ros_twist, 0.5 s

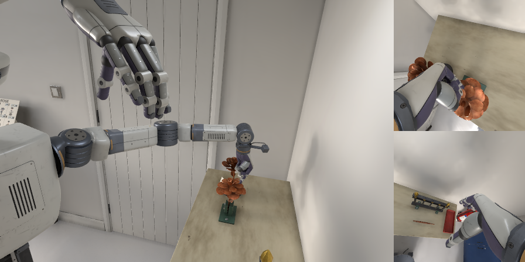R 482 77 1527, 0 0 -100, 100 0 0, 96, tips 15 -12 123, 21 106 124, 4 106 125, -13 107 122, -28 104 102. L 458 709 1020, -13 -50 -86, -21 -83 52, 0, tips 21 -44 80, 18 -48 125, 6 -44 74, -10 -40 66, -22 -39 60. Base. Camera 736 -167 1620, -46 80 -38, 86 51 4

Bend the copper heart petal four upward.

right_twist: {linear: {x: 0.000, y: 0.000, z: 0.000}, angular: {x: 0.00, y: 0.00, z: 0.00}}
right_gripper: {position: 0.096}
right_thumb: {thumb_x: 0.000, thumb_y: 0.000, thumb_z: 0.000}
right_index: {index_x: 0.000, index_y: 0.000, index_z: 0.000}
right_middle: {middle_x: 0.000, middle_y: 0.000, middle_z: 0.000}
right_ring: {ring_x: 0.000, ring_y: 0.000, ring_z: 0.000}
right_little: {little_x: 0.000, little_y: 0.000, little_z: 0.000}
left_twist: {linear: {x: -0.019, y: -0.027, z: 0.040}, angular: {x: -0.01, y: 0.00, z: 0.69}}
left_gripper: {position: 0.000}
left_thumb: {thumb_x: 0.000, thumb_y: 0.000, thumb_z: 0.000}
left_index: {index_x: -0.002, index_y: -0.001, index_z: -0.001}
left_middle: {middle_x: 0.000, middle_y: 0.000, middle_z: 0.000}
left_ring: {ring_x: 0.000, ring_y: 0.000, ring_z: 0.000}
left_little: {little_x: 0.000, little_y: 0.000, little_z: 0.000}
cmd_vel: {linear: {x: 0.000, y: 0.000}, angular: {z: 0.000}}
